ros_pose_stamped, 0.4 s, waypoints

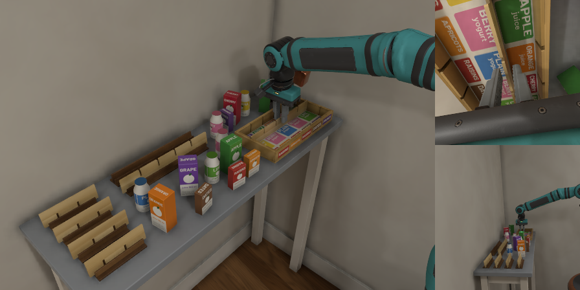R 717 10 49, 4 -14 -99, 95 30 0, 18. Camera -95 701 685, 71 -40 -58, -49 -87 0
pose: {position: {x: 0.7171, y: 0.0098, z: 0.0486}, orientation: {x: 0.588, y: 0.806, z: -0.043, w: 0.056}}
gripper: {position: 0.0178}

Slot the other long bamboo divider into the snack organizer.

pose: {position: {x: 0.7152, y: 0.0708, z: 0.1122}, orientation: {x: 0.588, y: 0.806, z: -0.041, w: 0.057}}
gripper: {position: 0.0298}
